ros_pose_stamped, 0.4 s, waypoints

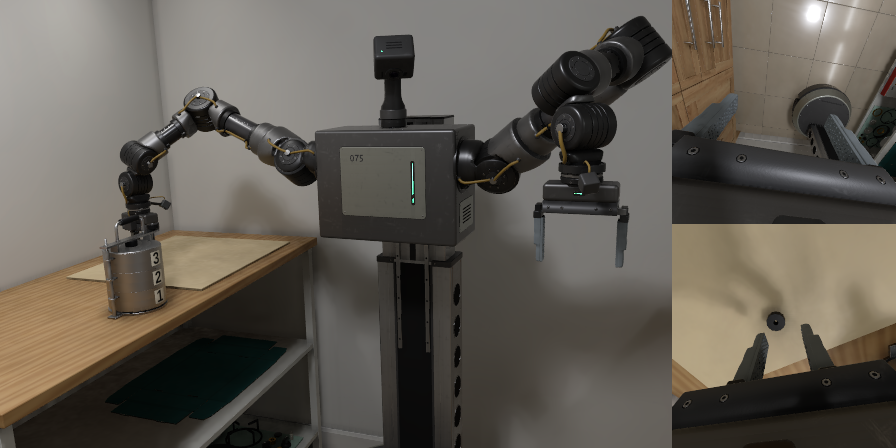R 158 -748 918, 0 1 -100, 16 99 1, 43. L 452 475 1082, 0 0 -100, 0 -100 0, 110. Base. Camera 1528 587 1368, -87 -45 -21, -45 89 -4
right_pose: {position: {x: 0.1582, y: -0.7480, z: 0.9184}, orientation: {x: 0.082, y: 0.997, z: 0.004, w: 0.002}}
right_gripper: {position: 0.0425}
left_pose: {position: {x: 0.4516, y: 0.4749, z: 1.0825}, orientation: {x: 1.000, y: 0.000, z: 0.000, w: 0.000}}
left_gripper: {position: 0.1100}
base: {forward: 0.0000, left: 0.0000, turn_left: 0.000}

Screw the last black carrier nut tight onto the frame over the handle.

right_pose: {position: {x: 0.1517, y: -0.7565, z: 0.9075}, orientation: {x: 0.061, y: 0.998, z: 0.003, w: -0.001}}
left_pose: {position: {x: 0.4515, y: 0.4753, z: 1.0823}, orientation: {x: 1.000, y: 0.000, z: 0.000, w: 0.000}}
base: {forward: 0.0001, left: 0.0000, turn_left: 0.000}
